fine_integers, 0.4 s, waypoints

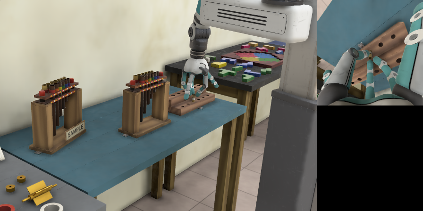R 557 -195 684, 0 0 -100, 98 20 0, 17, tips 0 -16 147, 113 -37 129, 10 13 146, -10 13 147, -112 -37 129. Base. Camera -609 1001 1223, 71 -61 -34, -64 -77 5
55672,-19524,68435,19813,24341,55,1662,0,-1632,14682,11327,-3702,12850,977,1277,14630,-965,1343,14652,-11237,-3667,12949,0,0,0

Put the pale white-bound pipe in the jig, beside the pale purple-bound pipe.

55626,-19531,67772,19805,24329,63,490,0,-1006,14643,11294,-3634,12879,677,976,14629,-665,943,14651,-11265,-3682,12921,-6,-17,1
